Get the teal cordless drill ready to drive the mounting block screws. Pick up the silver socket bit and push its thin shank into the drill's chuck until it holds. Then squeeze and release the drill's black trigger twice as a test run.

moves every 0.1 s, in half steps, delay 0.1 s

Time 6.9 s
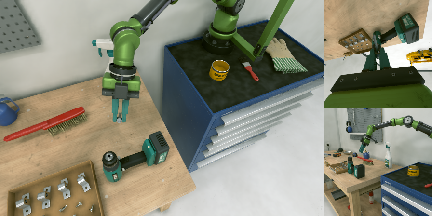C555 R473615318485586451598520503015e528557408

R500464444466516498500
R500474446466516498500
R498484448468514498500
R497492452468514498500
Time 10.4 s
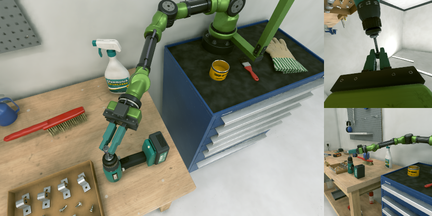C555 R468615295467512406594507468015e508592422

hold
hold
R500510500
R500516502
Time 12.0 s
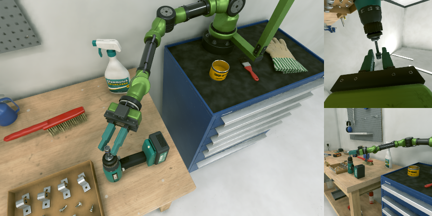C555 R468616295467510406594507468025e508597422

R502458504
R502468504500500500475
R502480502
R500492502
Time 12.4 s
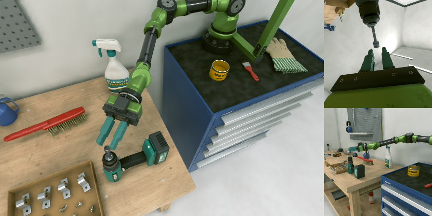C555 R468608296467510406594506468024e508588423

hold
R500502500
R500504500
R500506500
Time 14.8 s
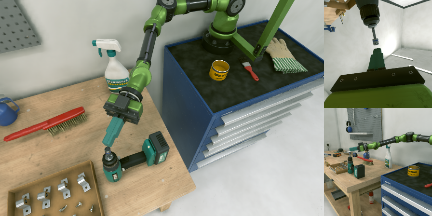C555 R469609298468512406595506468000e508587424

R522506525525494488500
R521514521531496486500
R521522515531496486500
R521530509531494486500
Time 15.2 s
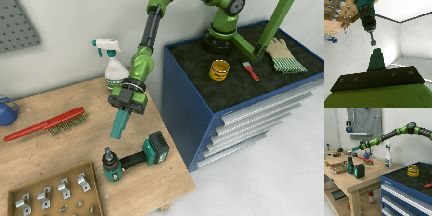C555 R473610302472530409596504472000e511569425

R518536503531494484500
R518544497531496486500
R514552493529496486500
R509556487529496486500
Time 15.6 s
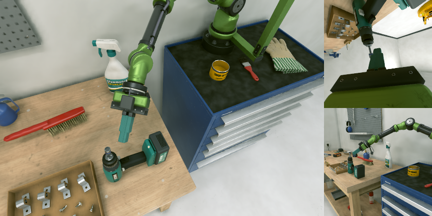C555 R478620303481555419597499476000e519561417

R505560486527496488500
R503562486520496493500
R497562488512498495500
R495552488
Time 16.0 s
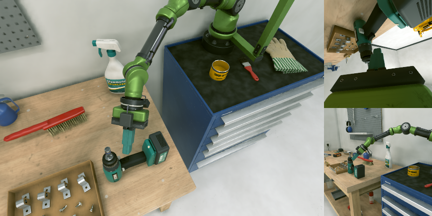C555 R478631300488568428598495479000e524569406

R495538490
R496522496
hold
hold
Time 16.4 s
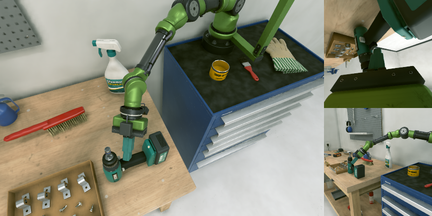C555 R478640298488570430598495479000e524577402

hold
R498510498
R498520498
R498524498
R498522498
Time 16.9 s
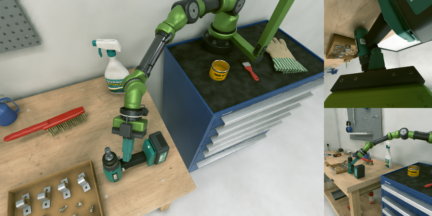C555 R477642298488570430598495479000e524579402

R500516498
R500508500
R500498500
R502490502
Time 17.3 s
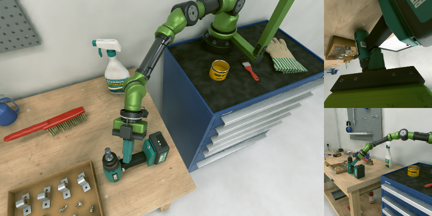C555 R477643298488570429598495479000e523580402

R502484500
R502486500
R500498500
R498514500
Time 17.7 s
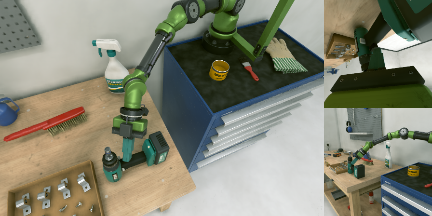C555 R477641298488570430598495479000e524578402

R498522498
R498522498
R500516498
R500508500
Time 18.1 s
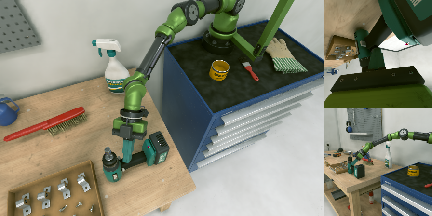C555 R477643298488570429598495479000e523580402

R500498500
R502490502
R502484500
R502484500
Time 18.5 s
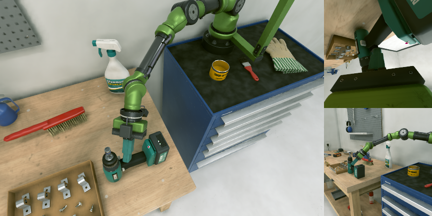C555 R477642298488570429598495479000e524579402

R502488500
hold
hold
R500498500
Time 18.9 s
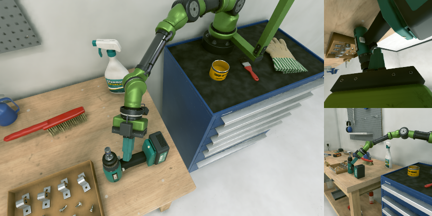C555 R477640298488570430598495479000e524577402

hold
hold
R502476506
R505450512
R507428518
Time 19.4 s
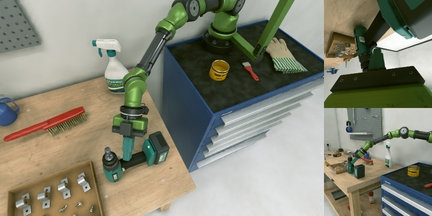C555 R478639298488570430598495479000e524575403

R510418523
R510410525
R512410527502500500540
R512410527502500500540
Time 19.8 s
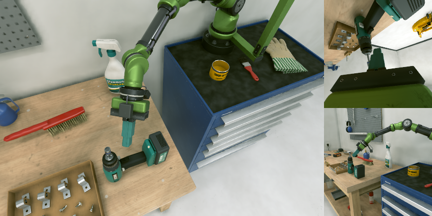C555 R480620303488570429598495478000e525561408

R512414527500498498540
R510426523500498498540
R505442520500500500529
R505470510
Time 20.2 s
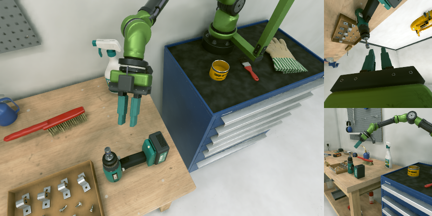C555 R482604308489570429598494479020e529549415

hold
R500500500
hold
hold
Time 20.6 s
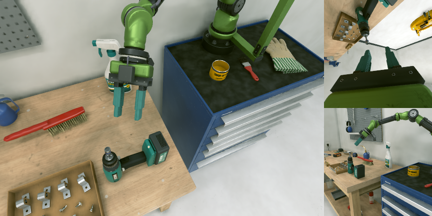C555 R482598310488570430598495479042e530547416

hold
hold
hold
hold
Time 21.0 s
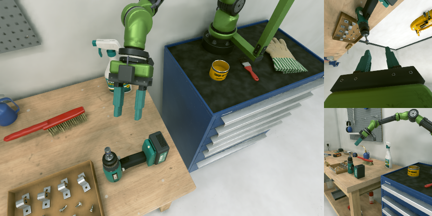C555 R482598310489570430598495479042e530547416

hold
hold
hold
hold
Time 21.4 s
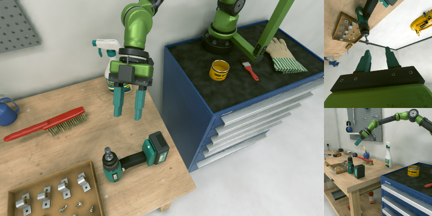C555 R482598310489570430598495479042e530547416

done
